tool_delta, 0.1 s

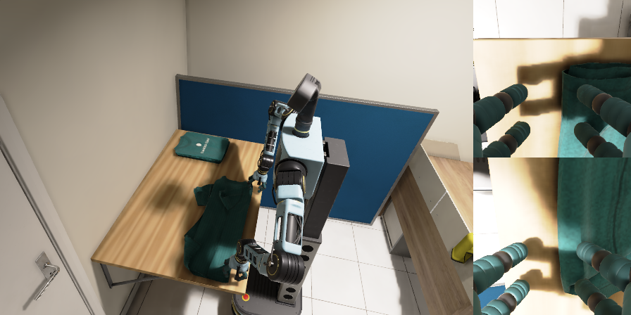R 211 1219 1247, -17 98 3, -97 -18 18, 39, tips 18 -27 131, 19 28 131, -19 28 131, -19 -28 131. L 84 1219 683, -17 99 3, -97 -17 18, 40, tips 18 28 131, 19 -28 131, -19 -27 131, -19 28 131. Base. Camera 1259, 5 62 78, 100 -8 0

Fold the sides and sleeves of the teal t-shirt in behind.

R501497512500500500501t500500500i500500499m500500499r500501499 L499499512500500500501t500500500i500500500m500500500r500500501 B500500500
